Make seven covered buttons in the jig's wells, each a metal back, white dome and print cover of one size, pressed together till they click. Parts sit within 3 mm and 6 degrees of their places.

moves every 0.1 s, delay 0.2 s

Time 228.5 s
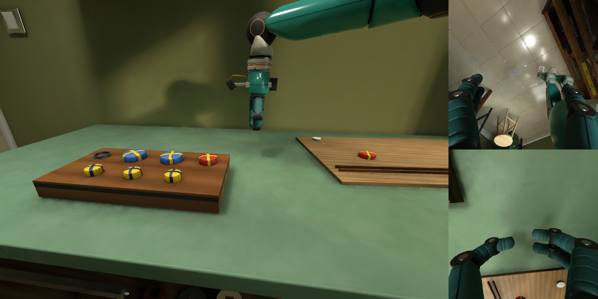C521 R528535377500600500515500599026t500478630i512521631m488521631e587466332 L390472195500600500570500572126t500575645i512426647m488426647e401449129 E460521

R550507517
R551504517
R550503517
R549503516
R547504515
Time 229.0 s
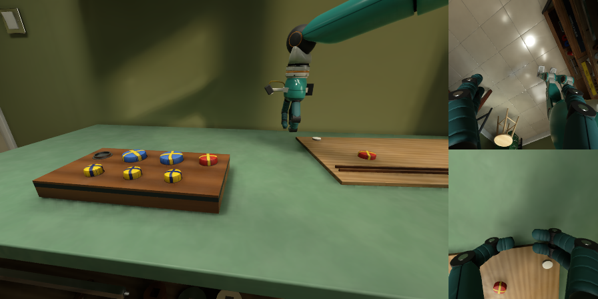C521 R555538386500600500515500599026t500478630i512521631m488521631e596460326 L390472195500600500570500572126t500575645i512426647m488426647e401448129 E460521

R541503514
R533504511
R523503508
R514502505
R506501502
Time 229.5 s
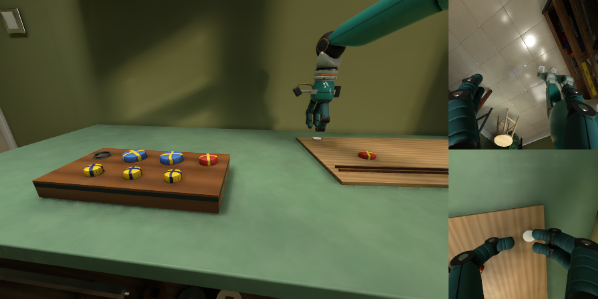C521 R575540392500600500515500599026t500478630i512521631m488521631e598459325 L390472195500600500570500572126t500575645i512426647m488426647e401449129 E460521

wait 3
R500500500
hold
hold
R500507501
R499513502
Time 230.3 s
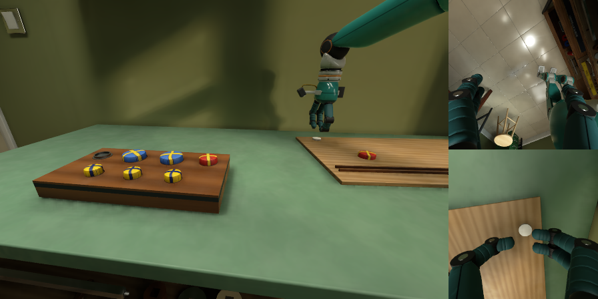C521 R577540393500600500515500599026t500478630i512521631m488521631e598459325 L390472195500600500570500572126t500575645i512426647m488426647e401448129 E460521

R499516502
R500515502
R500512501
R500508500t500504500i500495500m500496500
R500504500t500505500m500495500
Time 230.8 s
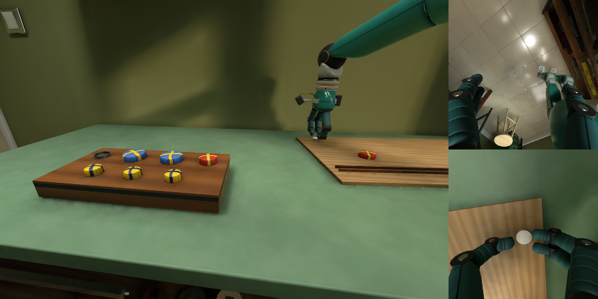C521 R577548394500600500515500599026t500478630i512521631m488521631e597464326 L390472195500600500570500572126t500575645i512426647m488426647e401448129 E460521

R500502500i500495500m500495500
Rt500503500i500495500m500495500
Rt500499499i500499499m500499499
Rt500501498i500498498m500498498
Rt500504497i500496497m500497498
R500500500
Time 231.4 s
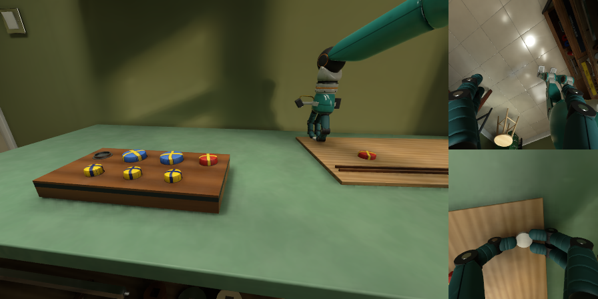C521 R577549394500600500515500599018t500481630i512516631m488517631e597465326 L390472195500600500570500572126t500575645i512426647m488426647e401448129 E460521

R500495500t500505498m500496499
R499488499
R491481497
R481477494i500496499
R467481489
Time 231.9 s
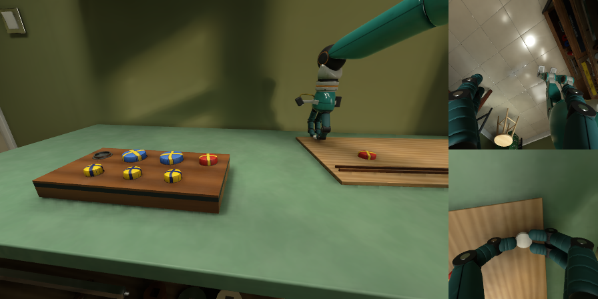C521 R576545393500600500515500599017t500482629i512516630m488517631e598462326 L390472195500600500570500572126t500575645i512426647m488426647e401448129 E460521

R456488484
R450495482e493497504
R448498481e490502507
R447497481e489509509
R448495481
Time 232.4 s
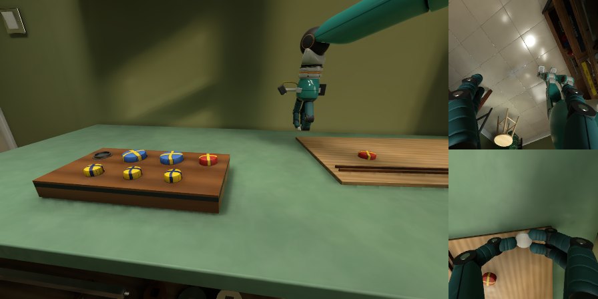C521 R555538386500600500515500599017t500482629i512516631m488517631e595460327 L390472195500600500570500572126t500575645i512426647m488426647e401449130 E460521

R448493481
R448493481
R448492481i500496498m500495497
R448493481
R448494481
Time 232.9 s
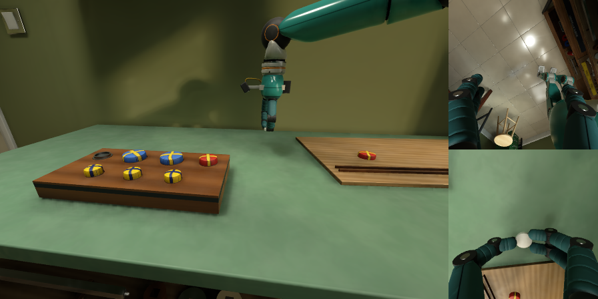C521 R526535376500600500515500599017t500482629i512516631m488517631e585467334 L390472195500600500570500572126t500575645i512426647m488426647e401448129 E460521

R447496481e464512513
R447498481
R447499481
R448500481
R448500481
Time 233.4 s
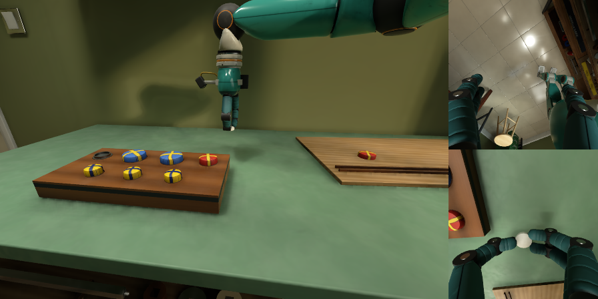C521 R498532366500600500515500599017t500482629i512515631m488517631e565474340 L390472195500600500570500572126t500575645i512426647m488426647e401448129 E460521

R447500480
R447500480
R448500481e452503496
R448501481e451500493
R448502481
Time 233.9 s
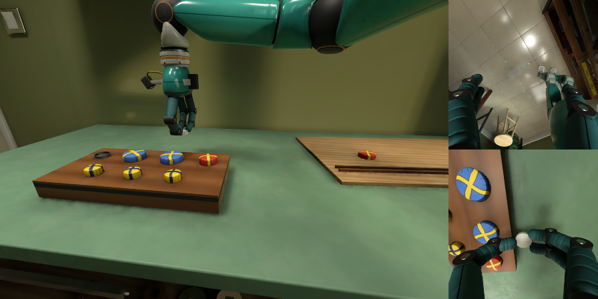C521 R469532355500600500515500599017t500482629i512515631m488517631e540479341 L390472195500600500570500572126t500575645i512426647m488426647e401448129 E460521

R450503481
R457503484
R466504487
R476504491
R485503495
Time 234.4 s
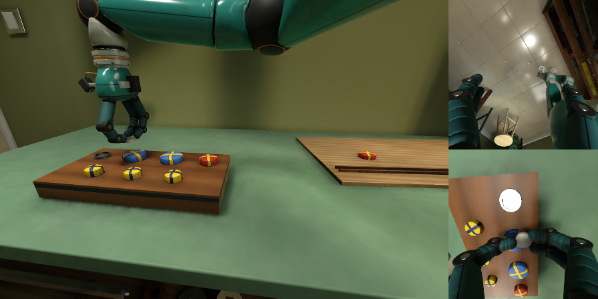C521 R443534346501600500515500599017t500482629i512515631m488517631e515480334 L390472195500600500570500572126t500575645i512426647m488426647e401448129 E460521

R493501498
hold
R500500500
hold
hold
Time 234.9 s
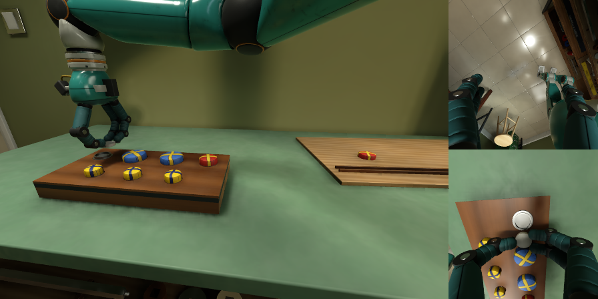C521 R438535344500600500515500599017t500482629i512515631m488517631e511480332 L390472195500600500570500572126t500575645i512426647m488426647e401449129 E460521

R495503501
R490505502
R488506501
R489507501
R492507500
R496507500
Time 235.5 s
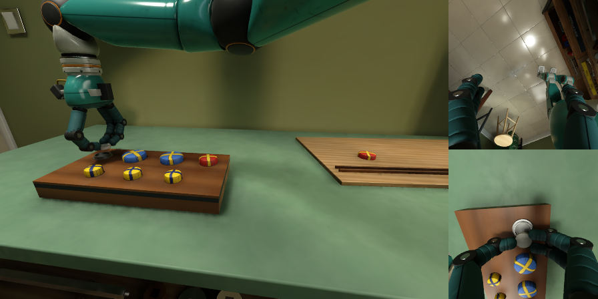C521 R433537345500600500515500599017t500482629i512515631m488517631e506481329 L390472195500600500570500572126t500575645i512426647m488426647e401449129 E460521

R499506500
R500506501
R500504501
R500503500t500503499i500497499m500496498
Rt500501500i500499500m500499500
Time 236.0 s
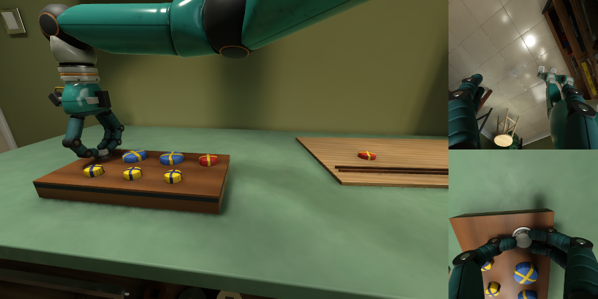C521 R432540345500600500515500599017t500482629i512515631m488517631e505482328 L390472195500600500570500572126t500575645i512426647m488426647e401449129 E460521

Rt500499500i500501500m500501500
Rt500498500i500503500m500503500
Rt500497500
Ri500503500
hold
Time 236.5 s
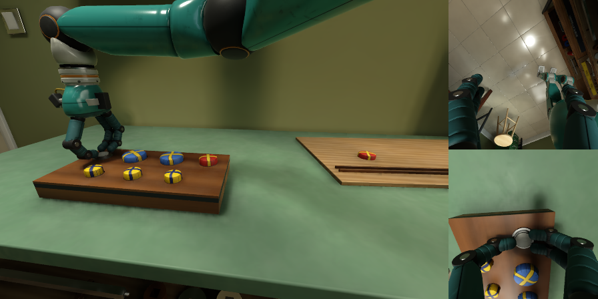C521 R432541345500600500515500599021t500480629i512517631m488519631e505482328 L390472195500600500570500572126t500575645i512426647m488426647e401449129 E460521

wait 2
R501494500
R503488500
R512484502i500501500
R524483502t500497500i500504500m500503500
R538487504t500492501i500509500m500508500e541496522
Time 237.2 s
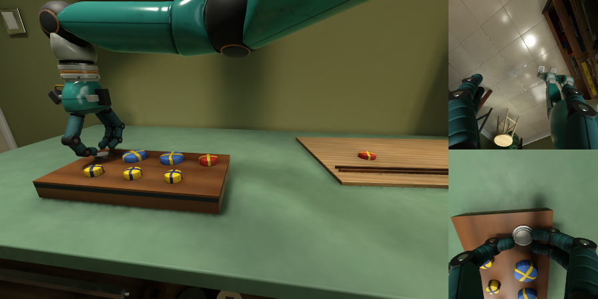C521 R433537345500600500515500599023t500479629i512519631m488520631e508481330 L390472195500600500570500572126t500575645i512426647m488426647e401448129 E460521

R548492505t500493500e550499522
R554497505e554500519
R555499505
R556501505
R555500505
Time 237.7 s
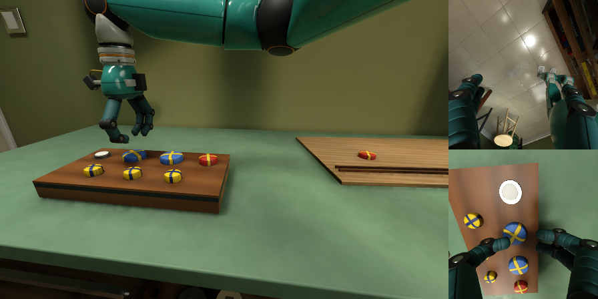C521 R457532347500600501515499599038t500472629i512527631m488527631e534480340 L390472195500600500570500572126t500575645i512426647m488426647e401448129 E460521

R555500505
R555500505
R555500505
R555500505e552482492
R555500505
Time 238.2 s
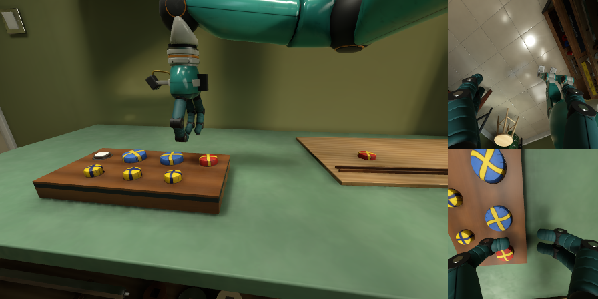C521 R487532349500600500515500599039t500471629i512528631m488527631e564477340 L390472195500600500570500572126t500575645i512426647m488426647e401449129 E460521

R555500506
R555500506
R556501505
R555502505
R554505505
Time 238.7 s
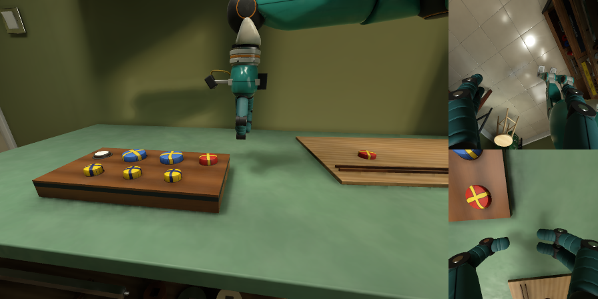C521 R517532352500600500515500599039t500471629i512528631m488527631e591462330 L390471195500600500570500572126t500575645i512426647m488426647e401448129 E460521

R554507505
R555509505
R555509505
R555508506
R555506505
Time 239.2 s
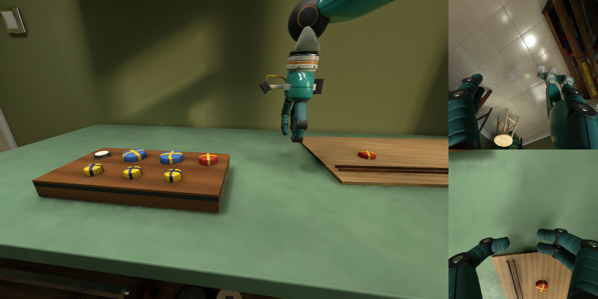C521 R547536354500600500515500599039t500471629i512528631m488527631e602441316 L390471195500600500570500572126t500575645i512426647m488426647e401448129 E460521

R555504505
R554503505500499500500e506486484
R552503505
R545504504
R537504503
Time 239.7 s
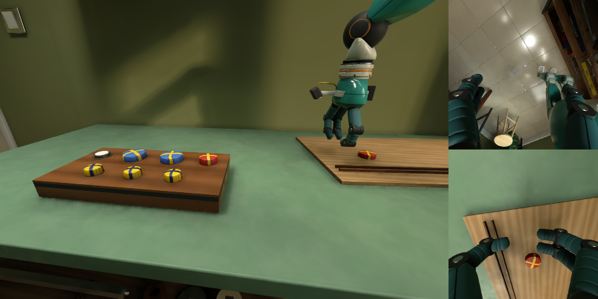C521 R576539357499600500515500599039t500471629i512528631m488527631e605431306 L390471195500600500570500572126t500575645i512426647m488426647e401448129 E460521

R526503502
R516502502
R507501501
R502501500
hold
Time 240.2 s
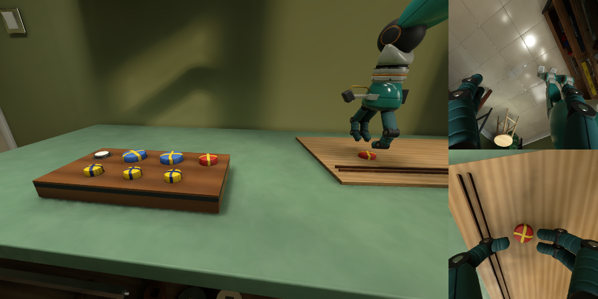C521 R591540358500600500515500599039t500471629i512528631m488527631e605431305 L390472195500600500570500572126t500575645i512426647m488426647e401448129 E460521

hold
hold
R500506499
R500512498
R500515499
R500514500
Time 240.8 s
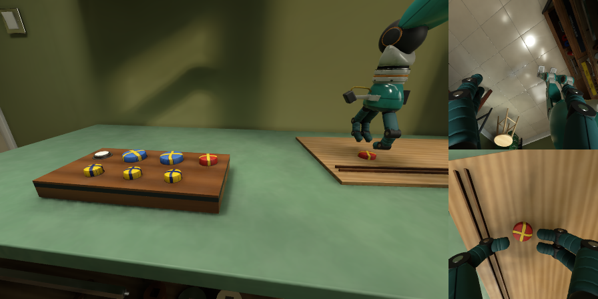C521 R592542358500600500515501599039t500471629i512528631m488527631e605432306 L390472195500600500570500572126t500575645i512426647m488426647e401448129 E460521

R500511500
R500507500t500506500i500496500m500496500
R500504499t500507500i500495500m500495500
Ri500495500m500495500
R500501500i500495500m500495500
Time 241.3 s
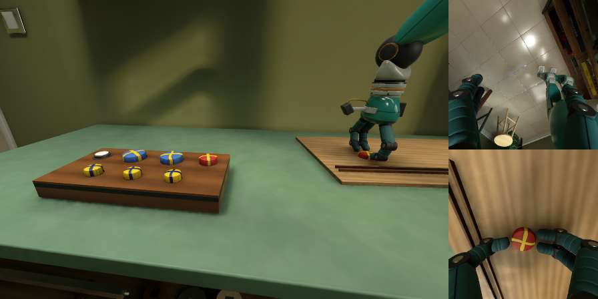C521 R591548358500600500515500599035t500474629i512526631m488526631e605435308 L390472195500600500570500572126t500575645i512426647m488426647e401448129 E460521

Rt500499499i500498499m500498499
Rt500504497i500495497m500494497
Rt500509495i500491496m500491496
Rt500511495i500491496m500491496
Rt500513494i500490496m500489496
R500497500
R500492500
R496486500
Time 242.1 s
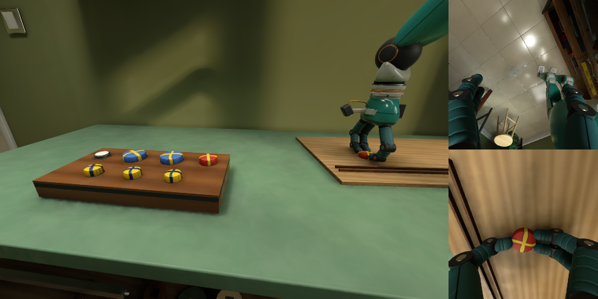C521 R591548357500600500515501599030t500476629i512523630m488523630e605435308 L390472195500600500570500572126t500575645i512426647m488426647e401449129 E460521

R488480499
R475480498
R461485496
R452491495
R448497495
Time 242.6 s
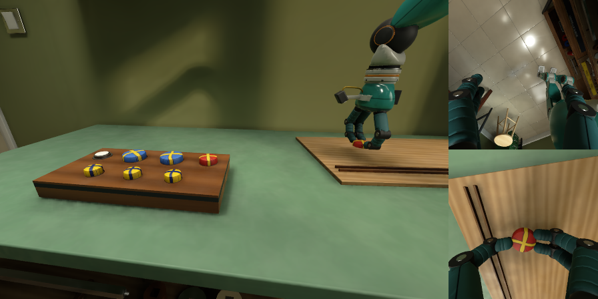C521 R581539357500600500515500599030t500476629i512523630m488523631e604431306 L390472195500600500570500572126t500575645i512426647m488426647e401448129 E460521

R447499495
R447497495
R446494495
R447492495
R447492494
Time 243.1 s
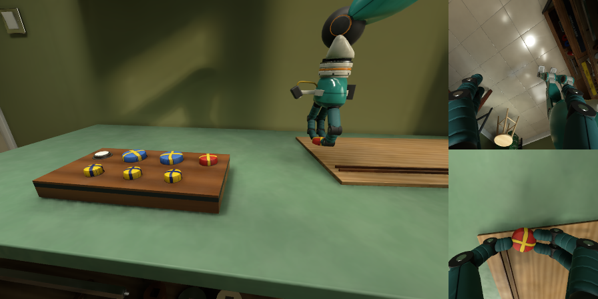C521 R553537354500600500514500599030t500476629i512523630m488523631e603439314 L390472195500600500570500572126t500575645i512426647m488426647e401448129 E460521

R447491495
R447492495500501500500
R447495495e472539528
R446497495
R446499495
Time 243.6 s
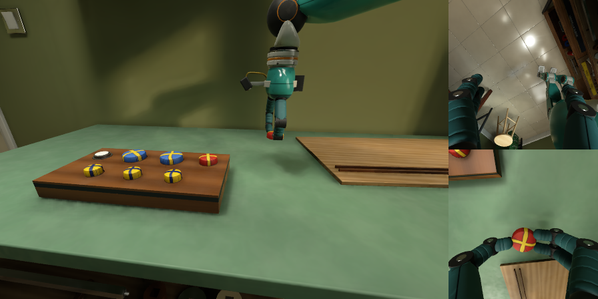C521 R524533351500600500515500599030t500476629i512523630m488523631e593460328 L390472195500600500570500572126t500575645i512426647m488426647e401449129 E460521

R447500494
R447501494
R447500495
R446500494
R446500494
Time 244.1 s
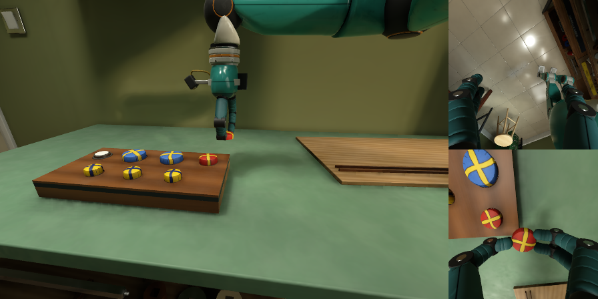C521 R495532349500600500515500599030t500476629i512523630m488523631e569476339 L390471195500600500570500572126t500575645i512426647m488426647e401448129 E460521

R447501494
R447500495e448505500
R447500495e448501496
R447501495
R448502494
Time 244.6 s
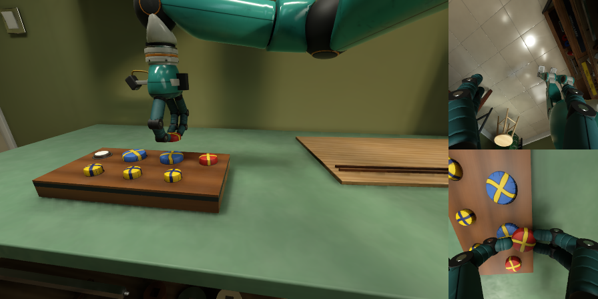C521 R466532346501600500515500599030t500476629i512523630m488523631e540481341 L390471195500600500570500572126t500575645i512426647m488426647e401448129 E460521

R454504495500500501500
R461503496
R471503497
R481502498
R490501499
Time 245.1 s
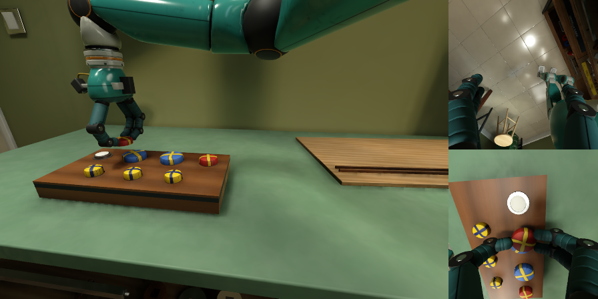C521 R443534344500600499515501599030t500476629i512523630m488523631e517481334 L390472195500600500570500572126t500575645i512426647m488426647e401448129 E460521

R496500500
hold
R500500500
hold
hold
hold
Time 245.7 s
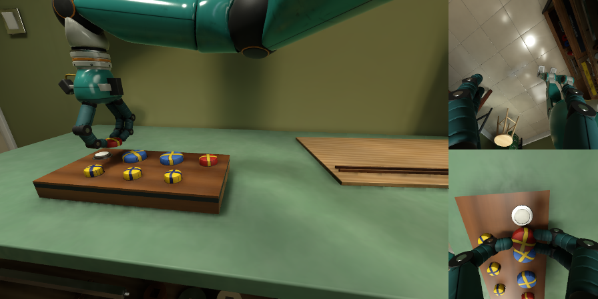C521 R440534344500600500515500599030t500476629i512523630m488523631e514481333 L390472195500600500570500572126t500575645i512426647m488426647e401449129 E460521

hold
R493503501
R486506501
R483507501
R485507502
R491508501
R496508500
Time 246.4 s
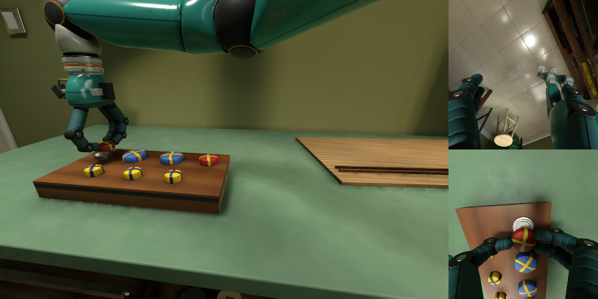C521 R434537345500600499515501599030t500476629i512523630m488523631e507481329 L390472195500600500570500572126t500575645i512426647m488426647e401448129 E460521

R498507500
R499507500
R500508500
R501508500
R501509500
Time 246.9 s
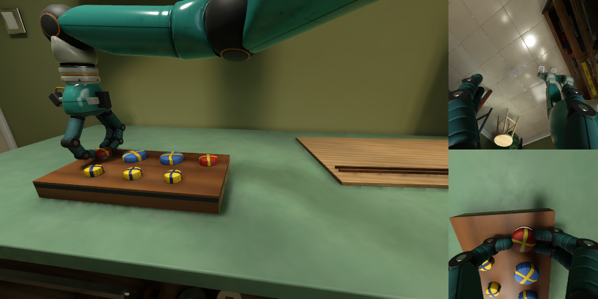C521 R432541345500600500515500599030t500476629i512523630m488523631e505483328 L390472195500600500570500572126t500575645i512426647m488426647e401449129 E460521

R501511500
R501511500500500499500
R501510500t500509497i500492498m500491497
R501505500t500503499i500497499m500497499
R501500500t500499500i500501500m500501500
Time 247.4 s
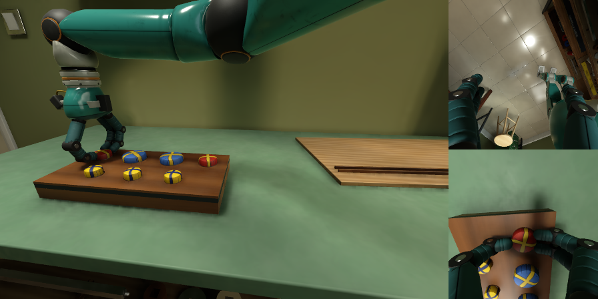C521 R432542345499600501515500599030t500476628i512523630m488523630e505484328 L390472195500600500570500572126t500575645i512426647m488426647e401449129 E460521

R501499500t500498500i500502500m500502500
Rt500497500i500503500m500503500
hold
hold
R499496500t500499501i500501501
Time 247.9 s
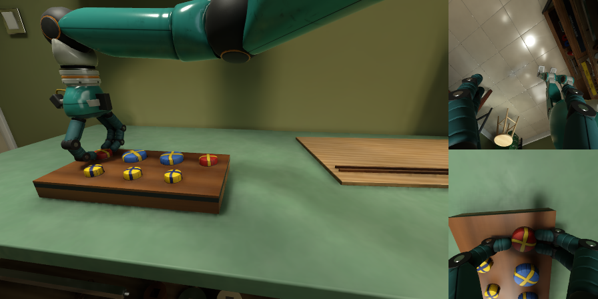C521 R433541345500600500515500599035t500474628i512525630m488526630e505483328 L390472195500600500570500572126t500575645i512426647m488426647e401448129 E460521

R500491500
R500483500
R500476500t500496500i500504500m500504500e501485504
R501467498t500492505i500512509m500512509
R504460495t500488512i500512513m500512514
